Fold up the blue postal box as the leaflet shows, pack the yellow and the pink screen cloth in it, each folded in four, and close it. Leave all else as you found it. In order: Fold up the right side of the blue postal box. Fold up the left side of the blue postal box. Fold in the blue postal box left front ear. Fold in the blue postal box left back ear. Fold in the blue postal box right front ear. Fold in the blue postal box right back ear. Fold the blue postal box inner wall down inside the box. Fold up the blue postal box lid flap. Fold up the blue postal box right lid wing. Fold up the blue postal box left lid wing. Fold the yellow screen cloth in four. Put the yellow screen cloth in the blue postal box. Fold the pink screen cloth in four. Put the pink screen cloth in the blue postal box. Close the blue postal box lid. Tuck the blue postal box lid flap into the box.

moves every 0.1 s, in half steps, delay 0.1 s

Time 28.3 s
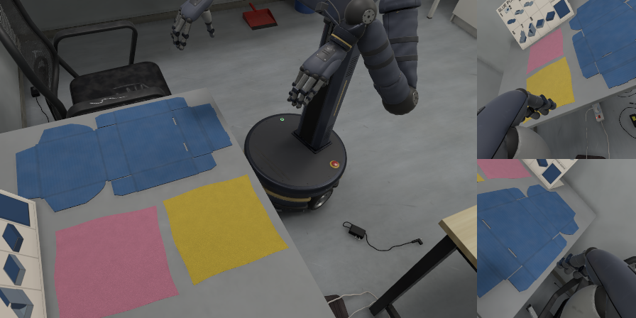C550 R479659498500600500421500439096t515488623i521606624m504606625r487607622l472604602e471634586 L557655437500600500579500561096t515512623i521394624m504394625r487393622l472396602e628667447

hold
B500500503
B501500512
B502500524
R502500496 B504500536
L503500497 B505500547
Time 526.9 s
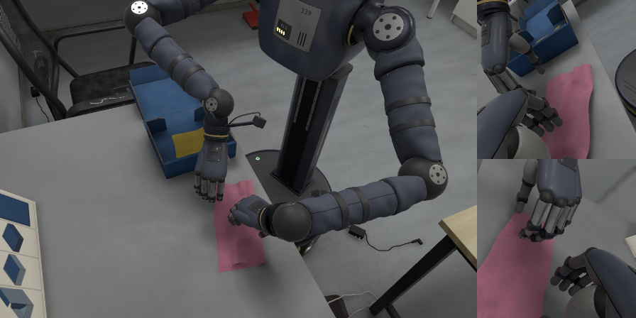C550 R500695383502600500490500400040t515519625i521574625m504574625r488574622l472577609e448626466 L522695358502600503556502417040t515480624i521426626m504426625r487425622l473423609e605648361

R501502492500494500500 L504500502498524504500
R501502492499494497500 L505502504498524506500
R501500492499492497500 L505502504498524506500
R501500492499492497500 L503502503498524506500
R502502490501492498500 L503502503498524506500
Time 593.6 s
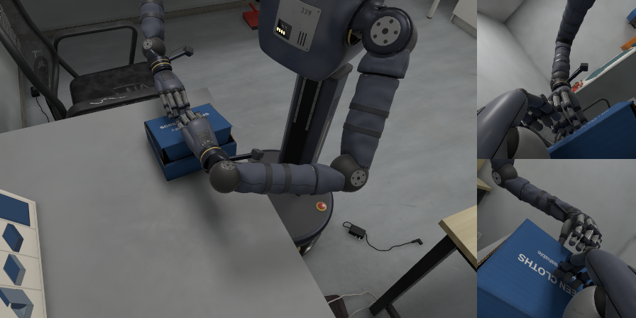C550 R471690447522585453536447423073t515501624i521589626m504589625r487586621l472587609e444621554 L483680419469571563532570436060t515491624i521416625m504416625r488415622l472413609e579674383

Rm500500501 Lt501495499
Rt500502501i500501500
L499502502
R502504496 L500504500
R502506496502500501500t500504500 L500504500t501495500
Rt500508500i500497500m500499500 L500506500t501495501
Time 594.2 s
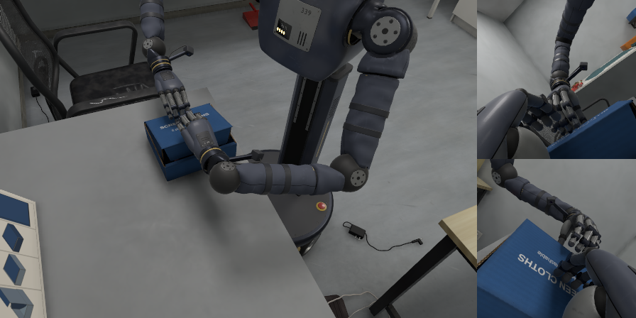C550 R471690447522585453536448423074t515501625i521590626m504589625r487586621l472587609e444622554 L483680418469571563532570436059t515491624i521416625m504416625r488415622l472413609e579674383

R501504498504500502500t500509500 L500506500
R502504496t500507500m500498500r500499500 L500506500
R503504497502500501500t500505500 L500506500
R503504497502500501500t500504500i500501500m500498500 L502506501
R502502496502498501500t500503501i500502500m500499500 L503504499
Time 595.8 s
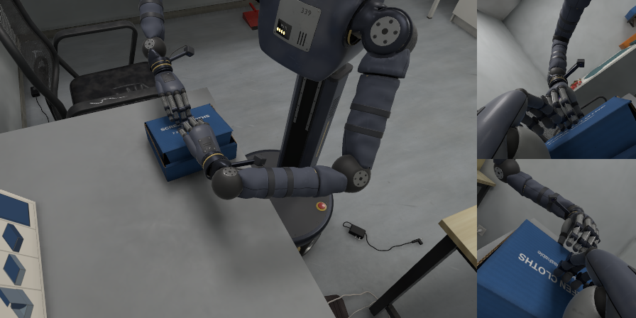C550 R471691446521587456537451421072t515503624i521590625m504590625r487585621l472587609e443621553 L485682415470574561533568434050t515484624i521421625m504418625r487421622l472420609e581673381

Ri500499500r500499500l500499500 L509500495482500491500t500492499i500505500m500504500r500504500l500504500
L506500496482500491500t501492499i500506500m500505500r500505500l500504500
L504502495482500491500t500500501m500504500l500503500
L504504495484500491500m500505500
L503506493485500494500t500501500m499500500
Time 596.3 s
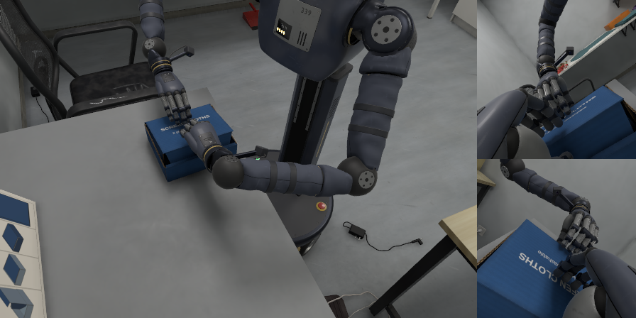C550 R471691446521587456537451421072t515503624i521590625m504590625r487584621l472586609e443621553 L487683414477585548538553424037t515478624i521427625m504425625r488427622l472425609e581668376

L502506494489500495500t500492499i500504500m500501500
L502502496493500497500t500501500i501500500m500502500
Li500499500
Rm500498500r500499500l500499500 L501502498498500499500i500499500
Rt500501500
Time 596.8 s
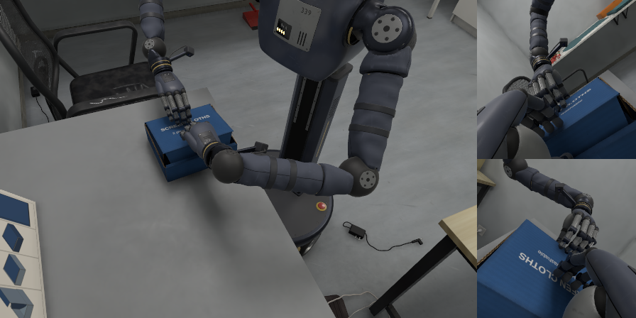C550 R471691446521587456537451421071t515503624i521590625m504589625r487584621l472585609e443621553 L487684412479588542539547421037t515478624i521427625m504427625r488427622l472425609e581667375

Lm500501500
hold
R501500498t500501500 L500504500
L500508500m500502500
R501500498501500503500t500499500i500501500m500502500r500508500l500503500 L502510501
R501500498l501505499 L503512499
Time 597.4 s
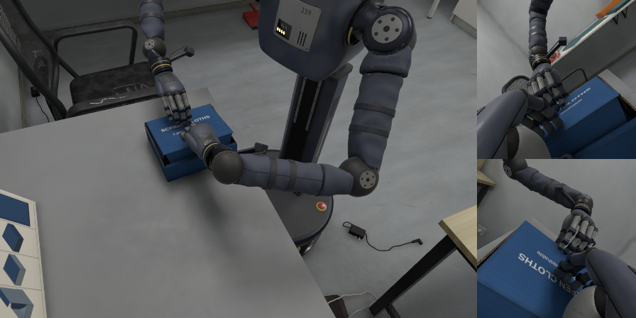C550 R471691446520588456537452421071t515503624i521590625m504589625r487586621l472586609e443621552 L487686412479588542539547421036t515479624i521427625m504428625r488427622l472425609e581667375

R501500498504500502500 L501512498
hold
Rl500501500
hold
L500502500
Rl499502500 L501504498
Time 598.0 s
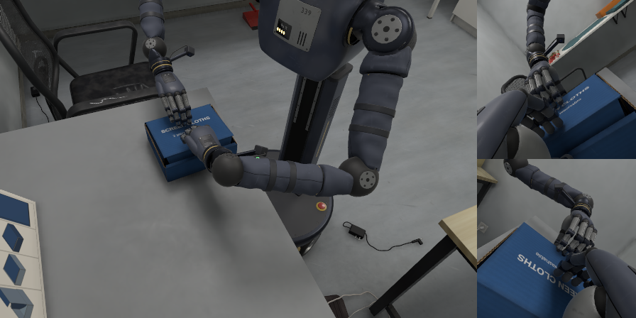C550 R471691446520588458538453420073t515502624i521590625m504590625r487591621l473591609e442620552 L488687412479588542539547421036t515479624i521427625m504428625r488427622l472425609e581667376

L501508498
L501510498
L500512500
L500512500
L501512498
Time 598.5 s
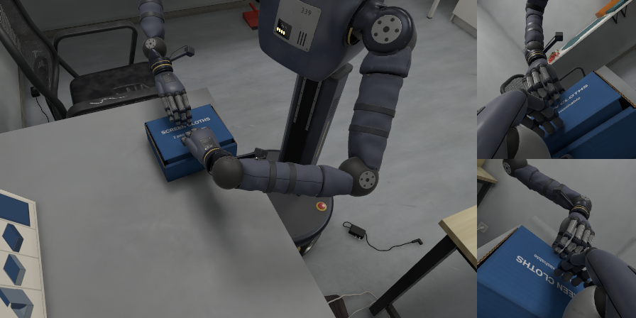C550 R471691446520588458537453420073t515502624i521590625m504590625r487591621l472591609e442620552 L488690412479588542539547421036t515479624i521427625m504428625r488427622l472425609e581668376

Rl500502499 L501510498m500500501
L500508500
L500508500
L500508500m500499500
L500508500
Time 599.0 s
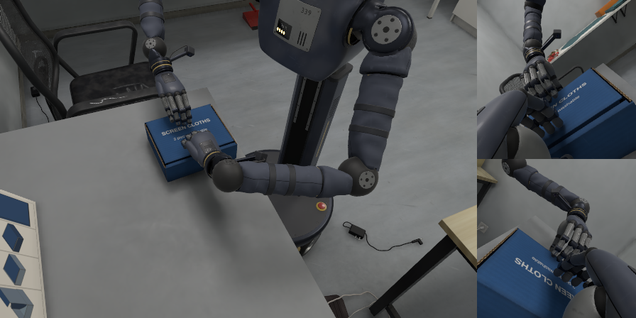C550 R471691446520588458537453420073t515502624i521590625m504590625r487591621l473589609e442620552 L488692412479588542539547421036t515479624i521427625m504428626r488427622l472425609e582669377

L499506502
L499506502
L500506500
hold
L500502500
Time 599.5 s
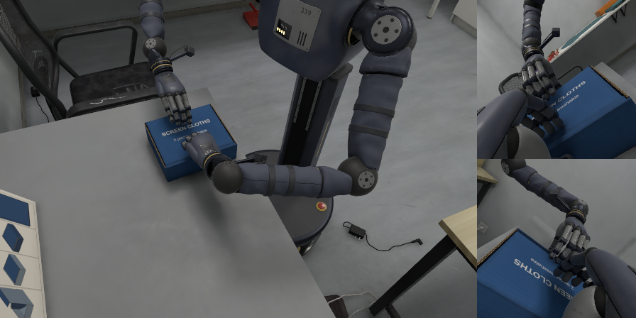C550 R471691446520588458537453420073t515502624i521590625m504590625r487591621l473589609e442620552 L488693412479588542539547421037t515479624i521427625m504427626r488427622l472425609e582669377

Lm500500499
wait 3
L500496500
L500494500m500501501
L500490500
L500488500
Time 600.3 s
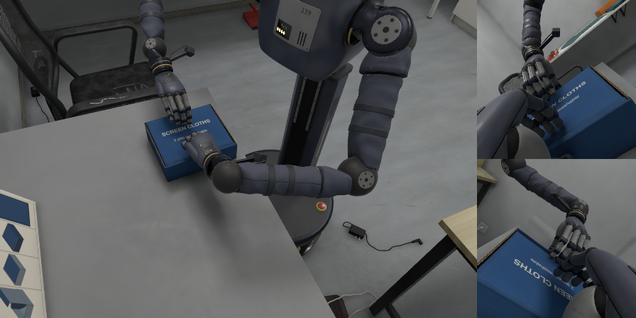C550 R471691446520588458537453420073t515502624i521590625m504590625r487591621l473589609e442620552 L488692412479588542539547421036t515479624i521427625m504428625r488427622l472425609e582669377

L500486500
L500486500
L501484498
L501484498
L500490500
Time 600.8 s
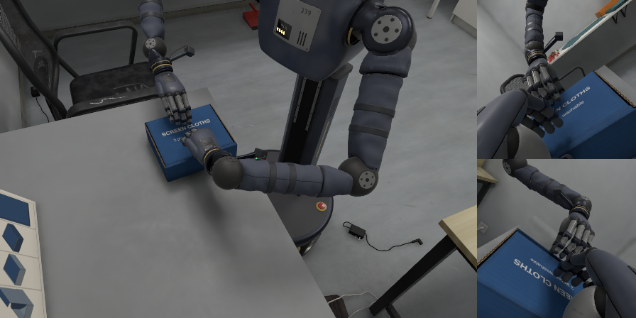C550 R471691446520588458537453420073t515502624i521590625m504590625r487591621l473589609e442620552 L488688412479588542539547421036t515479624i521427625m504428626r488427622l472425609e581668376

hold
hold
R498496504t500497500i500504500m500504500r500504500l499506498 L501496498t500504500i500497500m500496500r500496500l501496500
R496494509t500489500i500512500m500512500r500509500l500510496 L502490496t500512500i500488500m500487500r500488500l501488500
R495488513t500486499i500512499m500515500r500512500l499514494 L504482495t500520500i500480500m500482500r500485500l500482499
R495480513i500508499 L505478493t500524500i500476500m500476500r500482500l500480495
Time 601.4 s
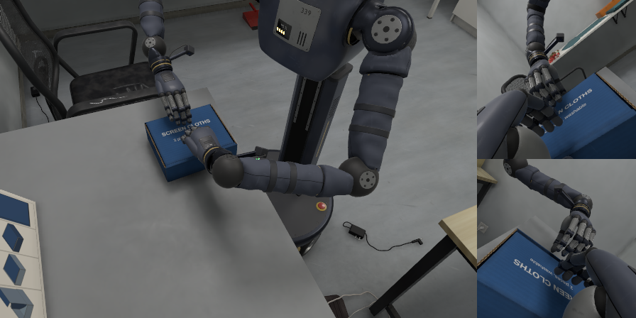C550 R470690448520588458537453420095t515492624i521603625m504602625r487601622l473599605e443619554 L488686411479588542539547421060t515490625i521415626m504416626r487416622l472412609e582667375

R495472511i500503499r500506500 L506472490t500521498i500482499m500478499r500481499l500484494
R494466510 L507468488t500513498m500486499l500490495
R493460512 L508464486i500495499r500491499
R494456515 L506460485r500494500
R493454517 L509456482
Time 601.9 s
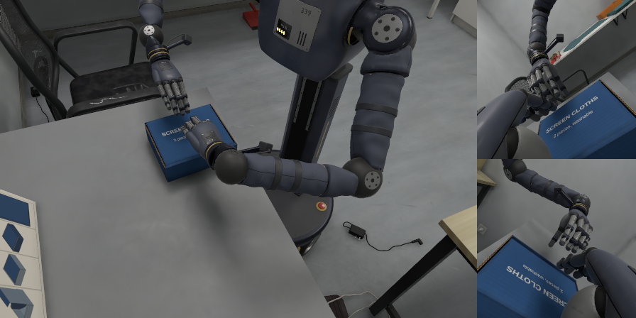C550 R469681451520588458537453420096t515488623i521605624m504606625r487607622l472602603e447614560 L490678408479588542539547421096t515512623i521395624m504394625r487395621l473397603e582664372

R491452516 L510456480r500499500
R492452514 L510456480
R493454517 L510460480
R493454517 L510462480
R491456516 L510464480e502478484
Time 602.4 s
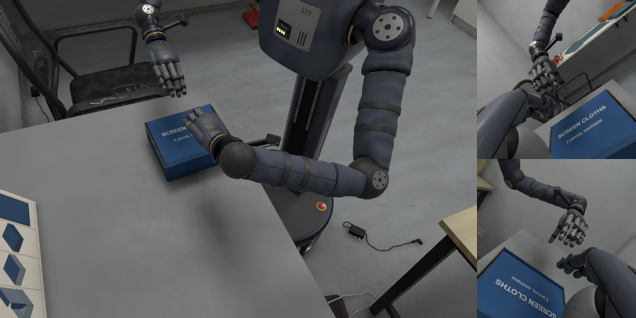C550 R466667456520588458537453420096t515488623i521605624m504606625r487607622l472602603e454612569 L492665402479588542539547421096t515512623i521394624m504394625r487393621l473397603e583659368

R493460512 L509468482
R494466510 L507472483
R494472509 L506478485
R496478509 L505484489
R497486507 L505488493
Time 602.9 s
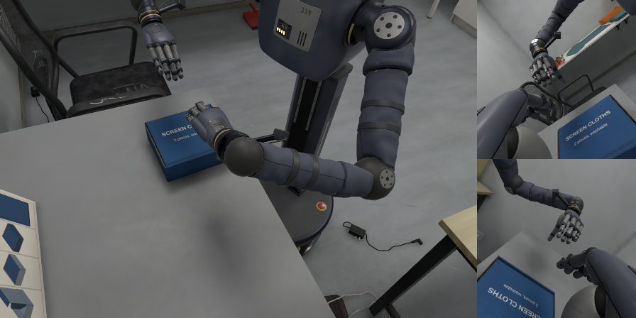C550 R465659458520588458537453420096t515488623i521605624m504606625r487607622l472602603e458612573 L494658398479588542539547421096t515512623i521394624m504394625r487393621l473397603e583655365

R498490504 L504492495
R499494502
hold
hold
hold
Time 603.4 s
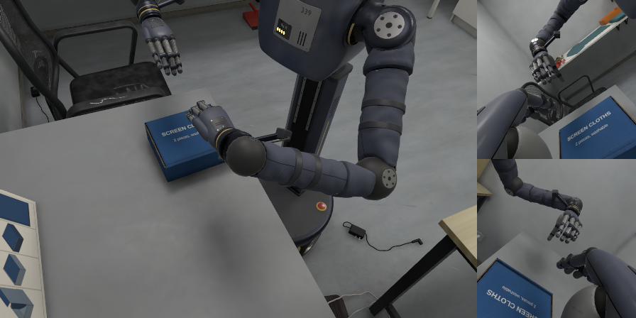C550 R465657459520588458537453420096t515488623i521605624m504606625r487607622l472602603e459612574 L495657397479588542539547421096t515512623i521394624m504394625r487393621l473397603e583655365

hold
hold
hold
hold
hold
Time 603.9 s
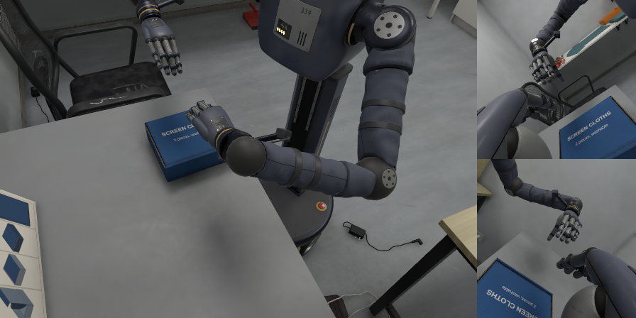C550 R465657459520588458537453420096t515488623i521605624m504606625r487607622l472602603e459612574 L495657397479588542539547421096t515512623i521394624m504394625r487393621l473397603e583655365

R500500500
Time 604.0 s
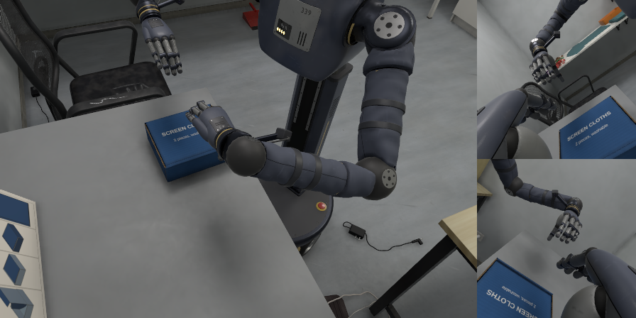C550 R465657459520588458537453420096t515488623i521605624m504606625r487607622l472602603e459612574 L495657397479588542539547421096t515512623i521394624m504394625r487393621l473397603e583655365

hold
hold
hold
hold
hold
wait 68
done
